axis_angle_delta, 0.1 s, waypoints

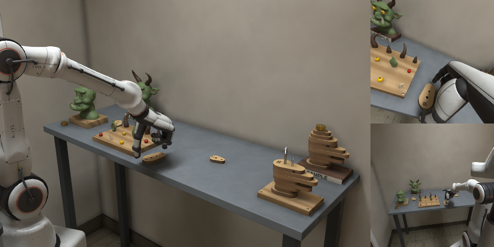R 557 -171 908, 11 17 -98, 85 -53 0, 67, tips 22 6 177, 21 127 179, 9 62 103, -14 57 92, -30 56 83. Base. Camera -713 -725 1513, 89 30 -35, 31 -95 -1

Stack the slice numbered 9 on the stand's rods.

position: 0.7 -0.4 -1.0; rotation: 0.94 -0.32 -0.14 0.3; gripper: 7.1; thumb: 0.0 -0.3 0.0; index: 0.0 0.3 0.0; middle: 0.0 0.0 0.3; ring: 0.0 0.0 0.2; little: 0.0 0.0 0.1
base: -0.1 0.0 0.0
